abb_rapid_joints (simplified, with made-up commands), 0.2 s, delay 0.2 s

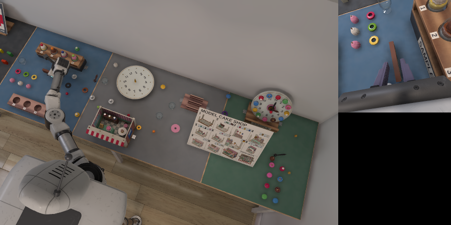R joints -60 89 111 41 -68 -65 99, 768 580 44, 1 59 -81, 100 -2 0, 30. Torso joints 648. Base. Camera 187 -334 1643, 34 9 -94, 34 -94 3
MoveAbsJ [-60.0,88.6,110.9,41.2,-68.2,-65.4,99.0], v10, fine, tool0;
g_MoveTo 29.5;
Set_torso [648.1];
Set_base [0.0,0.0,0.0];

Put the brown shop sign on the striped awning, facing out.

MoveAbsJ [-57.0,85.8,110.2,33.1,-68.5,-63.0,103.0], v200, fine, tool0;
